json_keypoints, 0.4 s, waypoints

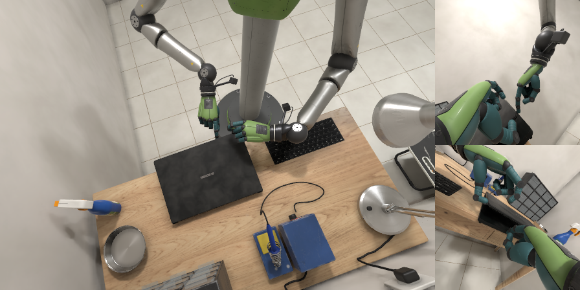R 439 -84 4, 33 10 -94, 90 26 34, 0, tips 33 79 94, 29 109 122, 6 40 64, -10 38 59, -22 37 55. L 467 15 73, 13 -67 -73, -14 72 -68, 33, tips 18 -14 108, 15 -80 111, 6 -44 74, -10 -40 66, -22 -39 60. Camera 784 97 867, -30 -16 -94, -28 96 -7
{"right": {"points": [399.9, -95.6, 116.4, 430.3, -86.3, 0.3, 448.3, -81.1, 7.1], "thumb": [33.2, 78.5, 94.2], "index": [28.5, 108.7, 122.0], "middle": [5.7, 40.2, 63.9], "ring": [-9.9, 37.6, 58.5], "little": [-22.1, 37.3, 54.8]}, "left": {"points": [451.4, 95.7, 160.2, 463.6, 34.3, 54.4, 471.0, -3.8, 90.7], "thumb": [17.7, -13.9, 108.5], "index": [15.2, -80.4, 110.6], "middle": [6.2, -43.6, 74.4], "ring": [-9.6, -40.1, 65.9], "little": [-21.5, -39.3, 59.6]}}

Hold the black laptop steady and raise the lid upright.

{"right": {"points": [400.2, -94.5, 115.5, 429.3, -85.9, -1.0, 447.5, -80.6, 5.6], "thumb": [33.1, 78.0, 95.0], "index": [29.5, 107.8, 121.8], "middle": [5.7, 40.2, 63.8], "ring": [-9.9, 37.6, 58.9], "little": [-21.7, 37.3, 54.9]}, "left": {"points": [458.6, 100.6, 201.1, 470.7, 38.9, 95.7, 478.0, 1.9, 130.8], "thumb": [17.7, -16.0, 106.9], "index": [14.9, -80.2, 110.7], "middle": [6.2, -43.5, 74.1], "ring": [-9.7, -40.1, 65.9], "little": [-21.4, -39.4, 59.7]}}
